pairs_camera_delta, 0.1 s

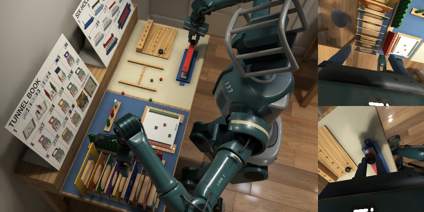R 171 -325 1601, -5 54 84, 87 43 -23, 24. L -93 170 1055, -3 54 84, 26 -81 53, 110. Base. Camera 2067, 4 -54 -84

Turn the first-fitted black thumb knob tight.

R: position x=+0 y=+1 z=-1 rotation rx=-1.8 ry=+15.5 rz=+24.4 grip=-24 | L: position x=+0 y=+0 z=+0 | base forward=+0 left=+0 turn_left=+0.0
